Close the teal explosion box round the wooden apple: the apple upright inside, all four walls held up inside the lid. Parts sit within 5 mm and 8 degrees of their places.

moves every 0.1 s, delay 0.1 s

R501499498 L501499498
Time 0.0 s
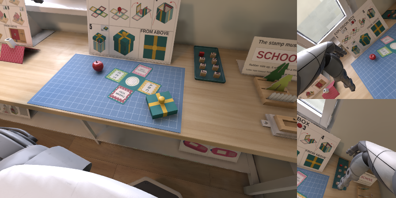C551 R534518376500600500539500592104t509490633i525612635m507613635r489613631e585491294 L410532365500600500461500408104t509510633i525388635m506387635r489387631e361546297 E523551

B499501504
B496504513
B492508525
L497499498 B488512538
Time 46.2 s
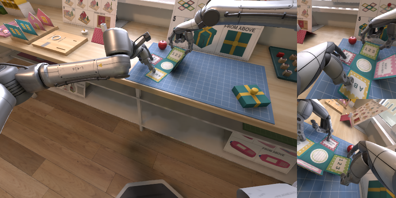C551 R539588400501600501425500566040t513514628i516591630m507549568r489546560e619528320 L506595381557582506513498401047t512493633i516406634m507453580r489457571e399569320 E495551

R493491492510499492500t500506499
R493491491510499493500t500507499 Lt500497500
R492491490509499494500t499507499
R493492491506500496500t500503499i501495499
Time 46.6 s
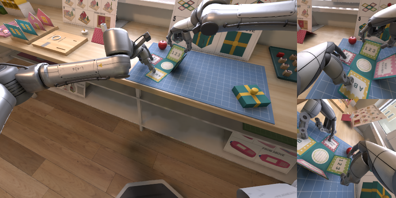C551 R537585398511598514425499566040t513514628i516591630m507549568r489546560e619526319 L507595381557582506514498401046t512492633i517406634m507453580r489457571e399569320 E495551

R496496495503500498500t500499500i500499500
Rt500499501i500500501
Ri500501501
Rt500499502i500502502m500500501r500500501 Li499501500
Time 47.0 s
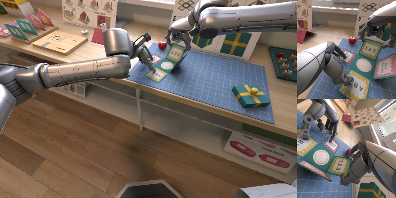C551 R535583396515597519425499566041t513513629i516591630m507549568r489546560e619525319 L507595381557582506514498401046t512492633i516406634m507453580r489457571e399569320 E495551

Rt499496504i500503504m500499505r500498505
Rm500499506r500499506 Lt500498501
Ri500500502m500500506r500499506
Rm500500506r500499506
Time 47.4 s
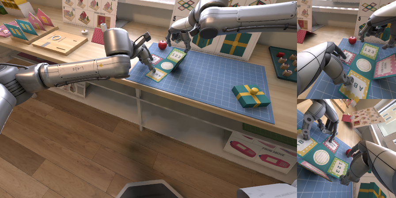C551 R535583396515597519425499566046t512509633i516595634m507548573r489545565e619525319 L507595381557582506514498401046t512492633i516407634m507453580r489457571e399569320 E495551

Rt500499500m500499505r500499505
Rm500499505
hold
Rr500500501
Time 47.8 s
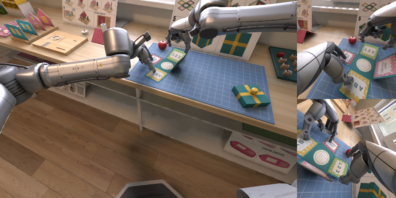C551 R535583396515597519425499566046t512508633i516594634m507547579r489544571e619525319 L507595381557582506514497401045t512491633i516407634m507453580r489457571e399569320 E495551

Lt500498500
hold
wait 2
R498499499 Lt500499499
hold
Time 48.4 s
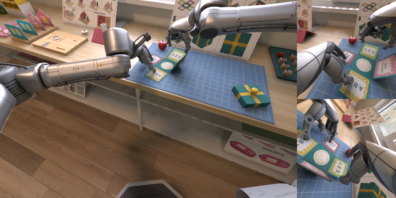C551 R535583396515597519425499566046t512508633i516594634m507547580r489544571e619525319 L507595381557582506514497401045t512491633i516407634m507453580r489457571e399569320 E495551

Li501499500
hold
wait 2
R509501512494498504500t501503497i500496497 Lt500500501
R519504525488496508500t502507493i500493493
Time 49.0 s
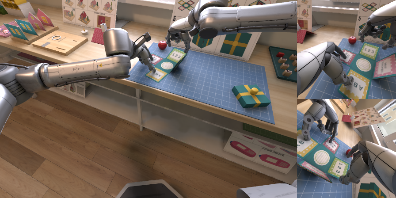C551 R535583396515597519425499566046t512508633i516594634m507547580r489544571e619525319 L507595381557582506514498401045t512491632i517406634m507453580r489457571e399569320 E495551

R523506531485497511500t502509490i500490490
R521509527485499512500t502510492i500490492
R517513521486500512500t500502500i500498500m500500499
R512518514487500512500t500498502i500501499m500499500
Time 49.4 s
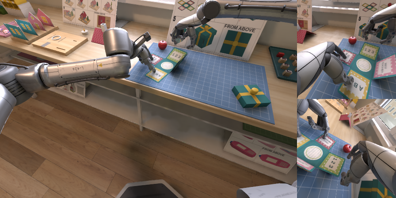C551 R543586406501600500423501563031t514518624i516583625m507547580r489544571e617528322 L507595381557582506514497401045t512491633i517406634m507453580r489457571e399569320 E495551

R506519506488500510500t500499499i500499499
R500518500490500508500t500502497m500500501
R495512494494500505500t501504497i500497499
R492505490497501502500t501504499e499502501 Lt500501500
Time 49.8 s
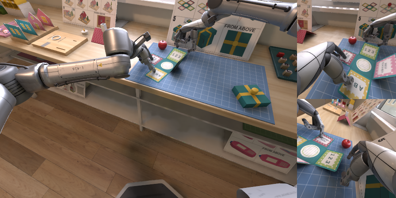C551 R545593409487598484422500563031t514517624i516582624m507547580r489544571e613537326 L506595381557582506514497401045t512491633i517406634m507453580r489457571e399569320 E495551

R491494488t500502500i501497499m500500499r500500499e501492498
R491485488t500499500i500499500r500499500
R489479487500500500500
R486478485t500501500i500498500r500500499
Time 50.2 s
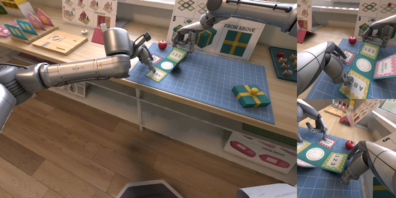C551 R542593405484597480423500564026t515521623i517578623m507547580r489544571e615535325 L507595381557582506514497401045t512491633i517406634m507453580r489457571e399569320 E495551

R484479483t500505499i501494499m500500497r500500497
R482483481t501506499
R481486481t500501500i499503501m500500501r500500501 Li499500500
R481489481t500498500i499507501r500500503 Lt500501500
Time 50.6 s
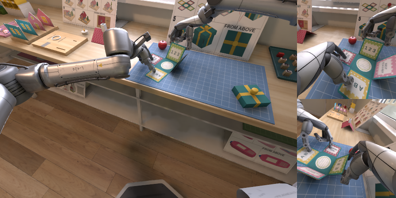C551 R536585398484597480423500564021t515524622i517574623m507547577r489543569e616530323 L507595381557582506514498401045t512491633i517406634m507453580r489457571e399569320 E495551

R482493481i499508501
R481497481e499493499
R482501480i500501500e499494499 Lt500502500
R482505479i500498500 Li500501500
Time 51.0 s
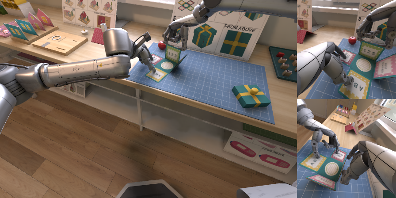C551 R528582391484597480423500564026t515522622i516582624m507547580r489543572e617526322 L507595381557582506514498401046t512492633i516406634m507453580r489457571e399569320 E495551

R484509480
R486511482
R490510487
R494505492 Lt500501500
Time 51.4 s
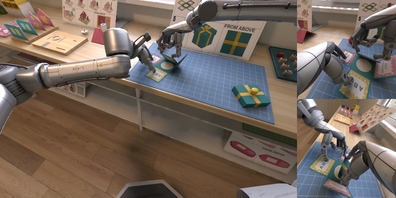C551 R522585383484597480423500564026t515522622i517580624m507547580r489543572e617525321 L507595381557582506514498401046t512492633i516407634m507453580r489457571e399569320 E495551

R497493496 Li500499500
R499480499
R499469500
R500464499e497486498 Lt500500501
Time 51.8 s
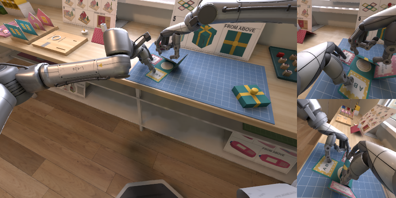C551 R520585381484597480423500563026t515522622i517580624m507547580r489543572e617524321 L507595381557582506514498401046t512492633i516407634m507453580r489457571e399569320 E495551

R499468499e497486498
R500477499e497491499 Lt500499500
R500488499e497497501
R499495500e498499501
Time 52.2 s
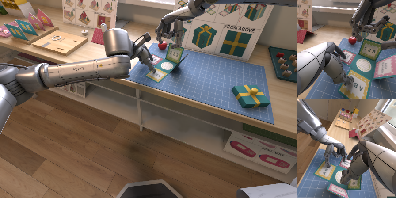C551 R520572381484597480423500563026t515522622i517580624m507547580r489543572e617519320 L507595381557582506514498401045t512491633i516406634m507453580r489457571e399570320 E495551

hold
hold
hold
Rt499498503i500504504m500500504r500500501 Lt500499501
Rt497490510i502514510m499504522r500498513
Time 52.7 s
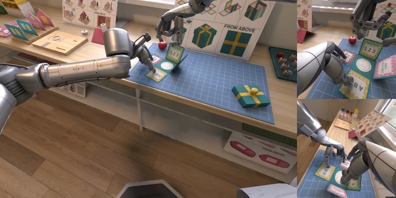C551 R520570381484597480423500563026t515522622i517580624m507547580r489543572e616518319 L507595381557582506514498401046t512492633i516406634m507453580r489457571e399569320 E495551

Rt495478512i504525511m498526545r498511541
R500499499t495474508i506523507m499550548r497541557 Lt500499500
Rt496479502i506517502m501560532r499567545
Ri505507500r500554520
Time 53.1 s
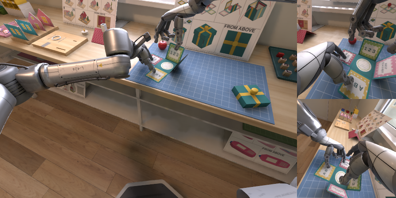C551 R520570381484597480423500563056t511507633i519600635m505558615r489544599e616518319 L507595381557582506514497401045t512491633i516406634m507453580r489457571e399569320 E495551

Ri503503500r502528502
Rt500498500i501501500m500507500r501513498
R501500498m500503500 L499501499
R508500495499500501500 L499493499
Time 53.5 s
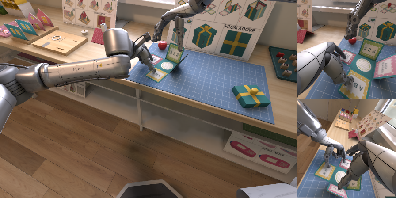C551 R520570381484597480423500563104t509491633i525611635m507611635r488607632e616518319 L507595381557582506514497401045t512491633i516406634m507453580r489457571e399569320 E495551

R517501491i500501500 L499483500501501501500
R528502485498500502500 L500480505502507502500t500501500
R537503480497500503500 L499484509502512504500
R541509478496500503500 L497492513502516505500
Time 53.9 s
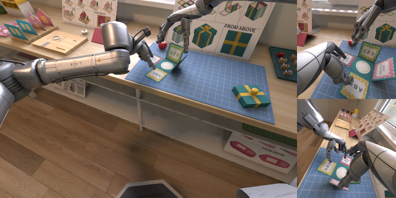C551 R527571378482596479423500563104t509490633i525611635m506613635r488613631e622519314 L507590382556583504510499401045t512491633i516406634m507453580r489457571e399566320 E495551

R537515479496499503500 L497496514502517506500
R523528485e514510487 L497498515502518506500
R507537491498500501500e504510499 L497498514502518506500
R498536495e500512505 L496499514502517505500
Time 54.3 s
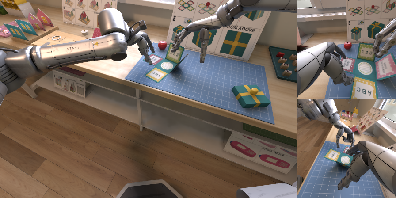C551 R540576371478594475423499563104t509490633i525611635m506613635r488613631e632523304 L506588387550587495489501401046t512491633i516406634m507453580r489457571e399558322 E495551

R497529496 L496499514502517505500
R499521497 L497498514502517506500
R499515498 L498498513502517506500
R499507498 L498498512502516505500
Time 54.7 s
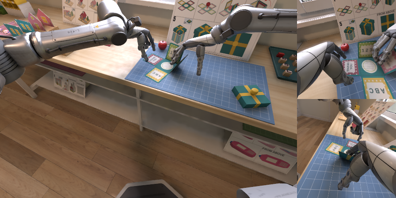C551 R541591369478594473423500563104t509490633i525611635m506613635r488613631e633527305 L504589393539591485461501408046t512491633i516406634m507453580r489457571e403551324 E495551

L498498511502514505500
R499499499 L499498507501511504500e516493507
L499498504501508503500
L499499502
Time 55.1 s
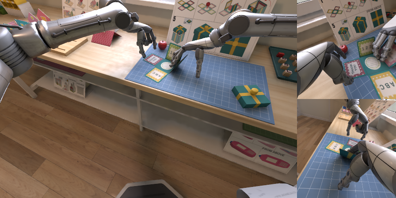C551 R540593368478594474423500563104t509490633i525611635m506613635r488613631e633528306 L503589398529593479443499418046t512491633i516406634m507453580r489457571e409547327 E495551

hold
hold
hold
hold
L499507499
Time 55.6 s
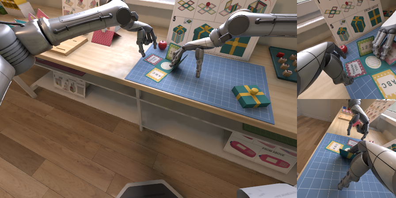C551 R540593369478594474423500563104t509490633i525611635m506613635r488613631e633528306 L503589399527594479441499420046t512491633i516406634m507453580r489457571e410547327 E495551

L499514499
L499517498
L499515498
L499512498
